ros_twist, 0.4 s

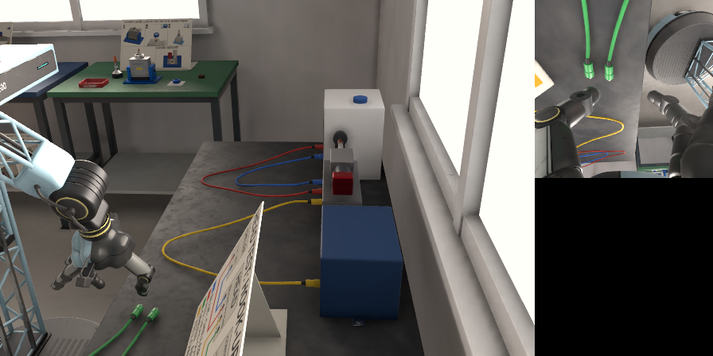R 500 -334 79, -1 31 -95, -99 12 4, 73, tips 0 -49 175, 30 125 157, 0 47 178, -30 125 157. Camera 910 -1201 749, -10 90 -43, 100 9 -4

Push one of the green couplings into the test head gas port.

twist: {linear: {x: -0.016, y: -0.028, z: -0.035}, angular: {x: 0.03, y: 0.00, z: 0.04}}
gripper: {position: 0.073}
thumb: {thumb_x: 0.000, thumb_y: 0.000, thumb_z: 0.000}
index: {index_x: 0.000, index_y: 0.000, index_z: 0.000}
middle: {middle_x: 0.000, middle_y: 0.000, middle_z: 0.000}
ring: {ring_x: 0.000, ring_y: 0.000, ring_z: 0.000}
